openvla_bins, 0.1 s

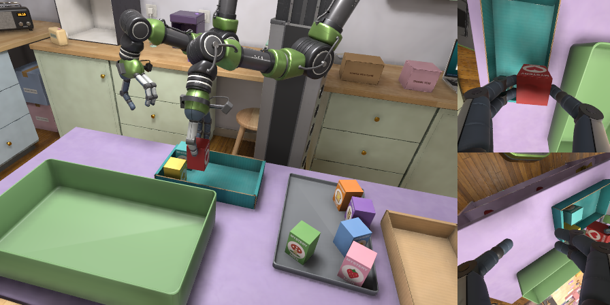R -284 -155 956, 23 95 20, 84 -8 -54, 65, tips 0 -42 141, 12 40 142, -12 40 142. L -80 -21 775, -5 82 56, -22 54 -81, 45, tips 0 31 145, 12 -32 147, -12 -32 146. Base. Camera 577, 6 -82 -57

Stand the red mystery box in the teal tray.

128 128 128 128 128 128 130 128 128 128 128 128 128 128 128 128 128 128 128 128 128 128 62 128 128 128 128 128 128 128 128 128 128 128 128
